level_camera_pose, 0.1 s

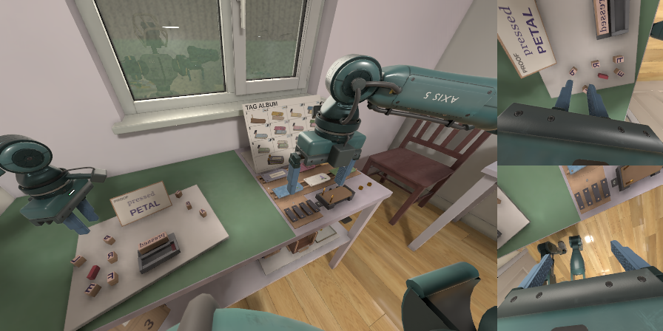R 151 250 275, 0 100 0, 97 0 23, 110. L -410 368 253, 0 100 0, 15 0 -99, 28. Base. Camera 502, 0 59 81, 100 0 0
R538563319500600500597500523110 L397592313500600500515500401028 B500500500

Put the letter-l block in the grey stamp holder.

L391598308500600500489500401028
